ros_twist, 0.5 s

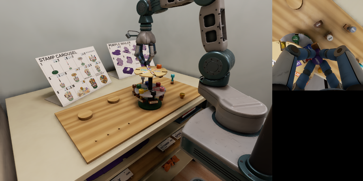R 557 2 231, 0 0 -100, -11 -99 0, 20, tips 0 -19 156, 19 0 157, 0 20 156, -21 0 157. Base. Camera -85 543 452, 73 -53 -43, -60 -80 -2

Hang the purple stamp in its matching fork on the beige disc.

twist: {linear: {x: -0.039, y: 0.020, z: -0.001}, angular: {x: -0.02, y: 0.03, z: -0.05}}
gripper: {position: 0.005}
thumb: {thumb_x: 0.000, thumb_y: 0.000, thumb_z: 0.000}
index: {index_x: 0.000, index_y: 0.000, index_z: 0.000}
middle: {middle_x: 0.000, middle_y: 0.000, middle_z: 0.000}
ring: {ring_x: 0.000, ring_y: 0.000, ring_z: 0.000}
cmd_vel: {linear: {x: 0.000, y: 0.000}, angular: {z: 0.000}}
